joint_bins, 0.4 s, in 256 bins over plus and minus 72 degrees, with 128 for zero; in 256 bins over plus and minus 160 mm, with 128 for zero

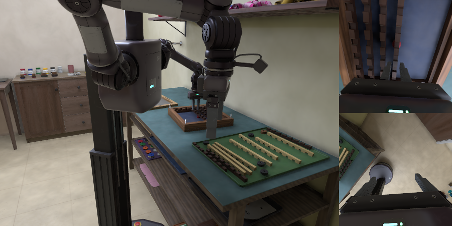R joints -12 138 19 105 -75 45 125, 433 -357 390, 0 0 -100, 0 -100 0, 110. L joints 72 111 -105 81 -59 11 7, 171 685 70, 0 0 -100, -81 -58 0, 23. Torso joints 827. Base. Camera 495 -901 608, -29 90 -34, 95 31 0

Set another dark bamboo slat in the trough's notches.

128 128 128 128 128 128 128 255 131 137 141 156 115 117 145 40 128 128 128 128
